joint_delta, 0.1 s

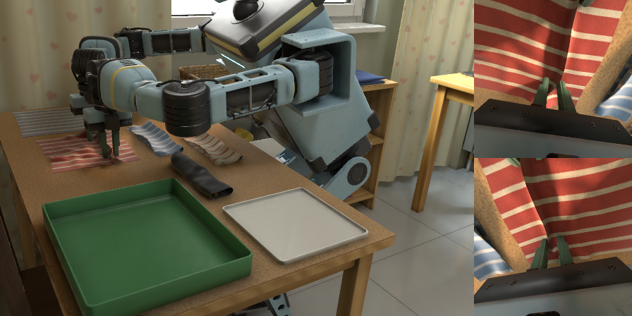R joints 117 24 -85 90 83 -91 -33, 553 -94 13, 0 2 -100, 99 14 0, 19. L joints 117 16 -85 89 83 -93 -9, 531 34 13, 0 0 -100, -99 -16 0, 19. Torso joints 278. Base. Camera 679 1203 506, -37 -84 -40, -92 38 5

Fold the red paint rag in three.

R497499498496500501497499 L497500499497500501498499 B500500500
